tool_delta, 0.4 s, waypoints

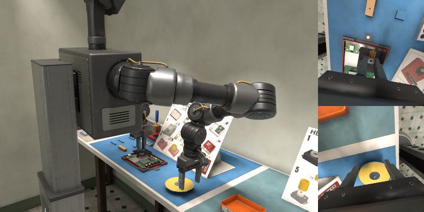R 124 568 999, -3 100 4, -79 0 -62, 76. L -87 577 1351, 0 100 0, 78 0 62, 19. Base. Camera 622, 0 25 97, 100 -1 0

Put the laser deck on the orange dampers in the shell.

L499500501500500500481 B500500500
